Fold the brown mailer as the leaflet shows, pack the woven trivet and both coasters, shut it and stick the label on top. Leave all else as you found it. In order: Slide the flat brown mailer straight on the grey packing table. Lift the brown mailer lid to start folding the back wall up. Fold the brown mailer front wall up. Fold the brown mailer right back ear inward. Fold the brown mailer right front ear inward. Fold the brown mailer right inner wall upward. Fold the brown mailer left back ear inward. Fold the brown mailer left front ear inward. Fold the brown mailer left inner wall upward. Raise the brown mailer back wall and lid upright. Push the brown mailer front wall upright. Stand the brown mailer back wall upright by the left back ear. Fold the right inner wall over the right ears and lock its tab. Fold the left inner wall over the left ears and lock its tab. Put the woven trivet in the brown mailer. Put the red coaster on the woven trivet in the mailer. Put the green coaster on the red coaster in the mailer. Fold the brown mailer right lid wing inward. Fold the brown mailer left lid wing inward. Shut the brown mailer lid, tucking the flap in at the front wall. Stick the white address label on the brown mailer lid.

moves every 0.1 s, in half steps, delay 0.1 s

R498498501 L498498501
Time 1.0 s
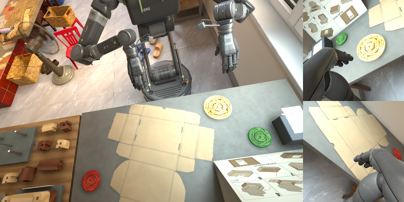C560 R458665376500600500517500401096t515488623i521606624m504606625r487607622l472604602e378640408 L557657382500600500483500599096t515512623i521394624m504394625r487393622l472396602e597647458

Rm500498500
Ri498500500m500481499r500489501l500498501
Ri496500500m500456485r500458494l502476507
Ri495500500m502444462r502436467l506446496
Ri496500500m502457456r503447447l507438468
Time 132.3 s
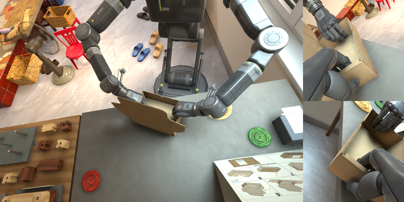C560 R449690351500600500595500468003t515539623i522557625m503556624r487556622l472555609e393622423 L505686331486599505592515464003t516459620i521442624m504440623r487439621l472437609e588618364

L498516504493500483500t502484494i498514494m500505498l501501500
L499518505495500482500t502485494e482480489
L499518503494500481500t502484494i500512495m500503499r500503499
L499518503494500481500i500510496r500502499l500501500
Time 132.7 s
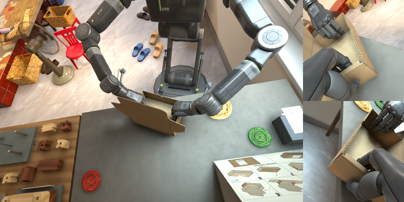C560 R449690351500600500595500468003t515539623i522557625m503556624r487556622l472555609e393622423 L505686331497600501593503464004t515461621i520443623m505441623r488441620l473439609e585613362

L499518503494500481500t502484494
L499518503494498481500m500502500r500501500
L500518504494500481500
L502518503494500481500i500508497m500501500
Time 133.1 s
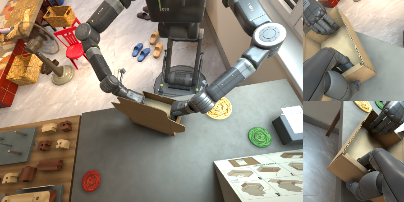C560 R449690351500600500595500468003t515539623i522557625m503556624r487556622l472555609e393622423 L504687331508600496593491464005t515462622i520443623m505442623r488441620l473439609e582610361

L502518503494500481500
L502518503494500481500
L502516503495500482500t502480492i500510497m500503499
hold
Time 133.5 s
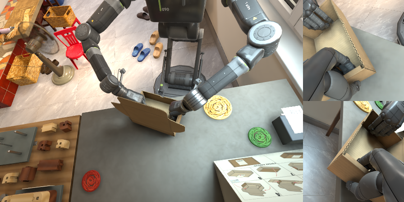C560 R449690351500600500595500468003t515539623i522557625m503556624r487556622l472555609e393622423 L504688331521597491591477465005t515463622i520444622m505442623r488441620l473439609e576606359

Ri497476488m502491496r500496498 L505510501501500502500
L508508502505500513500
L510506501508500518500
L510504501509502520500
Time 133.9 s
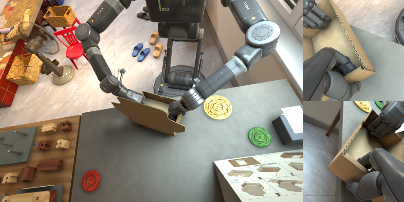C560 R449690351500600500595500468003t516539623i522557625m505557624r487555622l472555609e393622423 L504688331518598492592480465005t515463622i521444623m505442623r488442620l473439609e579608360

Rm500492496 L510502501510502522500e527524510
L510502501510500522500e527522510
L507502500508500518500
L505502501505500513500i499512496m500504499
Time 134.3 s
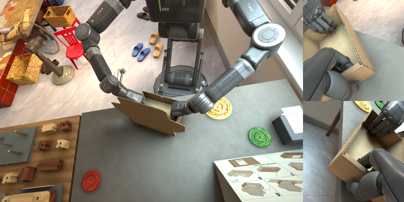C560 R449690351500600500595500468003t516539623i522557625m505557624r487555621l472555609e393622423 L505688331504600498593496464004t515462622i521443623m505441624r488441620l473439609e584612362

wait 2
Lt503480493i499513495m500505498
hold
Rt500533483i498477489m499493497r501497499 L502502503t503482493i499512495
R505500504500498500500t499526488i498481491m499495498r501498499 L503502510500498500500t502485494i500510496m500504498
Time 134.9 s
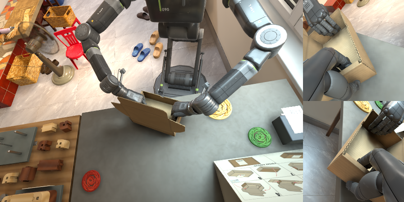C560 R449690351500600500595500468003t516539623i522557625m505557624r487555621l472555609e393622423 L505688331500600500593500464004t515461623i520443624m505441624r488441621l473439609e584613362

R504500507500496500500t497521492i499484493m500497499r501498500 L503502517500496500500t502487496i500509497m500503499r500501500
R501498509500492500500t497517493i500486494r500499500 L504500528500492500500t503489496i501507497
R497498511499488498500t499515495i502489496m500498499r500499500 L503498537501488502500t503490497i500507498
R496496514499486498500t499514495m500499499l499500500 L502498543501486502500i500506498m500502499
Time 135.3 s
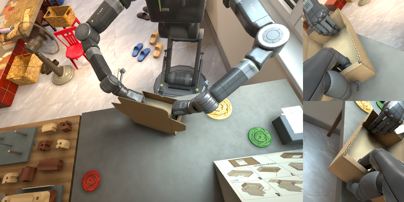C560 R449690352500600500596500472004t514538624i520557625m505557624r487556622l472555609e393622423 L505688334500600499595500468005t515462623i520443624m505442624r488441621l473439609e588612363

R496496514500486500500t499513495i500490496 L502496543500486500500t502490497
R497496511500488500500t500512495 L502496536500490500500t502490497
R498494508500492500500t500512496i500491496l501500500 L501496525500492500500t502491497
Rt500511496 Lt502490497i500507498
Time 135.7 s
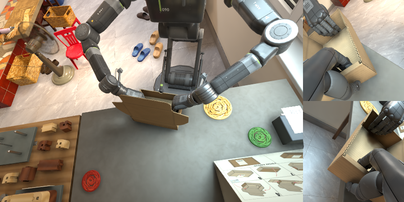C560 R448690354500600500598500480005t514537624i520557625m505557624r487556622l471555609e393622424 L505688342500600500597500476005t515463623i520443624m505442624r488441621l473439609e593610364

hold
Ri500491497 L501498502
hold
R501498502
Re501494495
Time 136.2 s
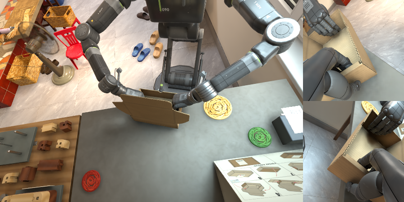C560 R448689354500600500598500481005t515537624i520557625m505557624r487556622l472555610e392622424 L505688342500600500597500477005t516463623i520443625m505442624r488441621l473439609e593610364

Rm500499500
hold
Lr500499500 B500499501
B502495508
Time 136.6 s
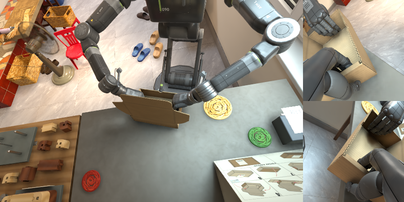C560 R448689354500600500598500481005t515537624i520557625m505558625r487556622l472555610e392621423 L505688342500600500597500477005t516463623i520443625m505442624r488441621l473439609e593610364

B506486521
B510474538
B515464552
B518457563
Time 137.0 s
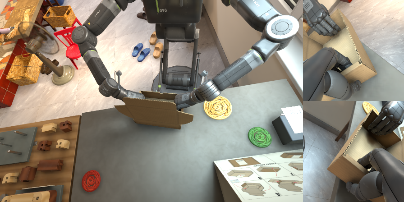C560 R449689349499600500599501488005t515537624i520557625m505558625r487556622l472555610e389621416 L508688341500600500599500484005t516463623i520443625m505442624r488440621l473439609e592610368

B521452571
B522450575
B522450575
B521452573
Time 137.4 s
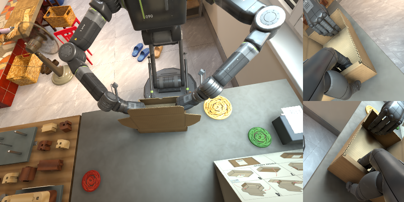C560 R451689333500600500599500511005t515537624i520557625m505558625r487556622l472555610e378621383 L510688339500600500600500507005t516463623i520443625m505441624r488440621l473439609e587610386

B519456565
Rt501511496i500492497r500498499 B516464554
B512473540
B507483525
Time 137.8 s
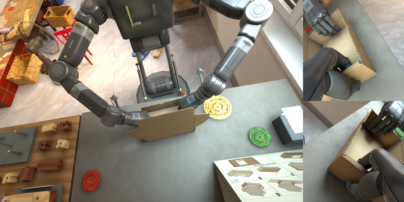C560 R456690322500600500596500527005t515537624i520557625m505558625r487556622l472555610e376621359 L513688337500600500597500523005t516463623i520443625m505441624r488440621l473439609e582610396

hold
R503496505500500500500
hold
hold
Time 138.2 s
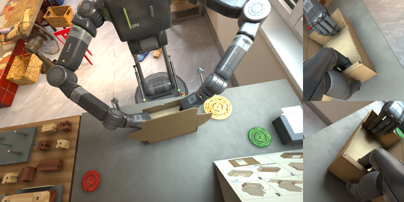C560 R457689322500600500596500529005t515537624i521557625m505558625r487556622l472555609e376621357 L514687338500600500597500524005t516463623i520443625m505442624r488440621l473439609e581610397

hold
hold
hold
hold
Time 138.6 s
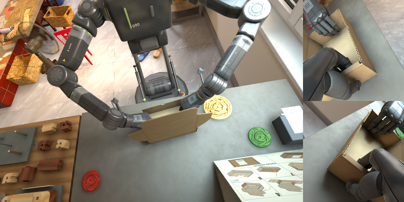C560 R457689321500600500596500529005t515537624i521557625m505558625r487556622l472555609e376621357 L513688337500600500597500524005t516463623i520443625m505441624r488440621l473439609e581610397

hold
R501502502t500507498i500495498r500499500 L501502502t501493498i500505498m500501500
R501506502t500502500i500499500m500499500r500499500 L499506503t500498500i500501500
Rt500499500i500501500m500501500r500501500l500501500 Lt500501500i500499500m500499500r500499500l500499500
R498502501t500499500i500502500m500502500r500502500l500502500 L499502503t500501500i500498500m500498500r500498500l500498500
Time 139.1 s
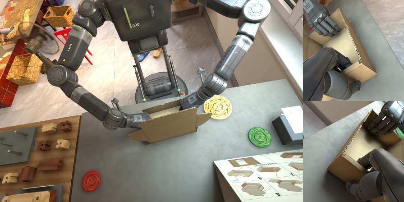C560 R457690321500600500596500529007t515536624i521558625m505557625r487556622l472555609e376622357 L513688337500600500597500524007t515464624i520442625m505441625r488440621l473439609e581610397

R498494501500504500500t500498500i500502500m500503500r500503500l500503500 L498496501t500502500i500498500m500497500r500497500l500497500
R498486501500508500500t500498500i500503500m500503500r500503500l500503500 L496486500t500502500i500497500m500497500r500497500l500497500
R498480501500510500500t500493500i500507500m500507500r500509500l500509500 L496478500500498500500t500508500i500492500m500493500r500493500l500492500
R497478502500512500500t500488500i500512500m500512500r500515500l500513500 L496470500t500513500i500487500m500488500r500488501l500489500
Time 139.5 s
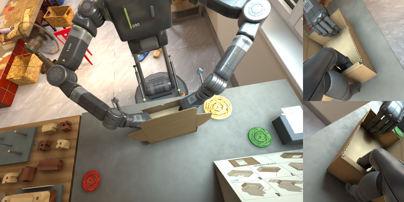C560 R457688321500600500597500524013t515533624i521562625m505562625r487560622l473560610e375621358 L513686337500600500597500525014t515467624i520438625m505437625r488436621l473435609e581609397

R497478502500510500500t500488500i500511500m500511500l500512500 L498454501t500512500r500491501l500489500
R498476501500508500500t500491500m499508501l500510500 L498436501m499494501
R498464501l500507500 L498422501m499498501e510458506
R499448503i500501500 L501416502t500503500i500498500m499498500r500498500l500498500e507454505
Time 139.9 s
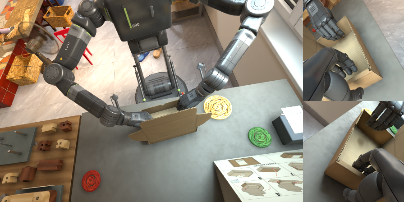C560 R456683321500600500598500519036t515521624i521573625m504573625r487573622l473574610e372619358 L512675337500600500597500525036t515479624i520427625m504427625r488427622l473424609e583604398

R501430502 L511418503500494500500t500508501i500493501m500493500r500493500l500494500e511454512
R501418502t500498500i500502500m500502500r500502500l500503500 L523432503502486499500t500513501i500487501m500488500r500487500l500488500
R498410504500502500500t500495500i500505500m500505500r500505500l500505500 L540470502503474498500t500517500i500484500m500484500r500484500l500486499
R491406505500508500500 L554502501502464496500t500518500i500482500m500482500r500482500l500486497
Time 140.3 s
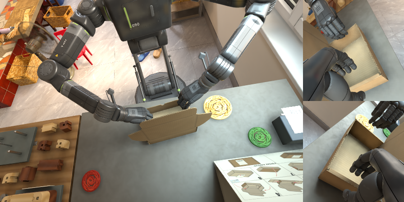C560 R456668321500600500598500518041t515519624i521575625m504575626r487575622l473578610e370612358 L517663337501600501594499534060t515490625i521415626m504416625r488415622l472413609e586596402

R475428512500520500500e460462518 L563522501502460496500t500515500i500485500m500485500r500485500l500490497
R458452519500530500500e443466533 L564526503502460496500
R446474526500538500500i500501500 L563526501502460496500l500496498
R445476525500538500500 L559524503502460496500l500497499e516492528
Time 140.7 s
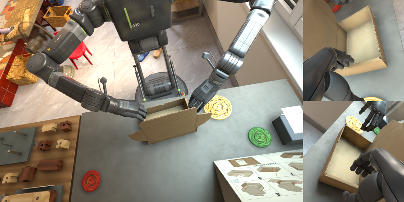C560 R449658324500600500600500500047t515516624i521578625m504578626r487578622l473580610e360605363 L529668337503600503581496558090t515505625i521400626m504401625r488400622l472403606e591595409

R445476525500540500500 L563524501502460496500e515490526
R447478524500538500500 L561524502502460496500
R448480525500538500500 L561526502502462496500
R447474524500540500500 L557520499502464496500
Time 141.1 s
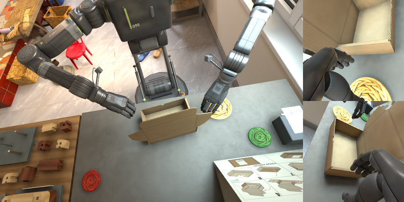C560 R438653329500600499596500473047t515516624i521578625m504578626r487578622l473580610e348602374 L542673337503600506562493578090t515506625i521400626m504401625r488400622l472400605e594594414

R448476525500540500500 L547518501501472497500
R448476525500538500500 L533512502501480497500
R446476526503538501500 L515506503501490497500
R445476525503540501500 L505500501
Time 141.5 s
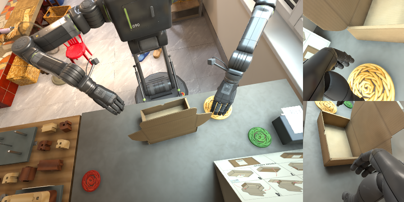C560 R427649334500600500586500448047t515516624i521578625m504578626r487578622l473580610e340600386 L549676337504600508549491587090t515506625i521400626m504401625r488400622l472400605e595595416

R448478523500538500500
R452480521500534500500
R463484516500526500500
R475488512501520502500
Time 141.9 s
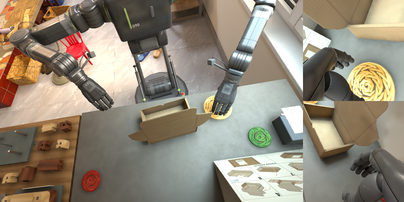C560 R418645337500600500571499430047t515516624i521578625m504578626r487578622l473580610e335598397 L549676338504600508549491587090t515506625i521400626m504401625r488400622l472400605e595594416

R486492508
R495496503500504500500
hold
hold
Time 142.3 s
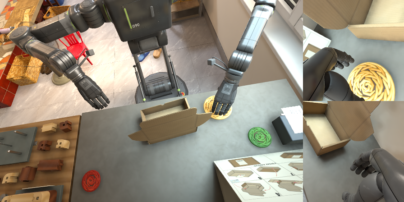C560 R416644338500600500567500426047t515516624i521578625m504578626r487578622l473580610e334598399 L549676337504600508549491587090t515506625i521400626m504401625r488400622l472400605e595594416

hold
hold
hold
R499498503
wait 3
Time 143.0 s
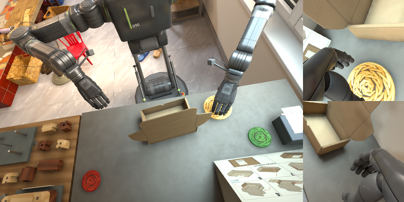C560 R416644339500600500567500426047t515516624i521578625m504578626r487578622l473580610e334598400 L549676337504600508549491587090t515506625i521400626m504401625r488400622l472400605e595594416

L495512491502498499500
L489526481503498498500
L487542473505498497500e474512450
L487550473507498496500e472514451
L494550485e477518465
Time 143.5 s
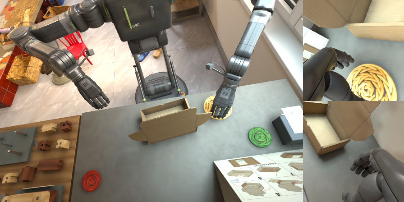C560 R416644339500600500567500426047t515516624i521578625m504578626r487578622l473580610e334598400 L547682334506599511548488587090t515506625i521400626m504401625r488400622l472400605e591597408

L501542502
L511522519
R502498503 L517510534
L525500548
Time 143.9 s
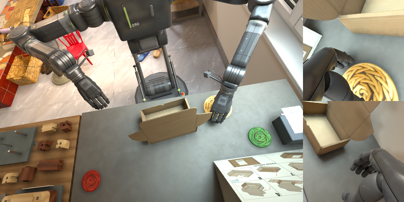C560 R416644338500600500567500426047t515516624i521578625m504578626r487578622l473580610e334597400 L548689334507599512547486587090t515506625i521400626m504401625r488400622l472400605e591599409

L533498557
L534498563
L534498563
L528498553
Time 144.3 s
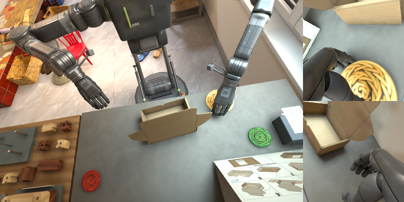C560 R416644338500600500567500426047t515516624i521578625m504578626r487578622l473580610e334597400 L554689346507599512547486587090t515506625i521400626m504401625r488400622l472400605e596599420

L524496542t500499500i500501500m500503500r500501500
L512480521t500493500i500507500m500508500r500507500l500504502
L505466509498498501500t500490500i500510500m500512500r500511500l500507503
L501468511489490501500t500491499i500509499m500512500r500511500l500508503
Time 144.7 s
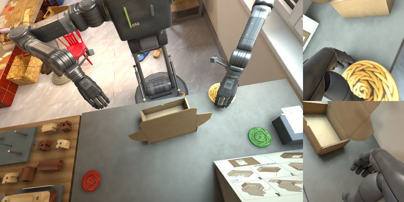C560 R416644339500600500567500426047t515516624i521578625m504578626r487578622l473580610e334597400 L557687352507599512547487587081t515502625i521405626m504406625r488404622l472402606e599598428

L503482526481482504500t500492499i500509499m500512500r500511500l500509503
L504492535475476505500t500491500i500510500m500505500r500510500l500509502
L505496536473474506500t500496500i501505500m500505500r500504500l500508501
L504498539473474506500t500496500i501505500m500503500r500504500l500506500
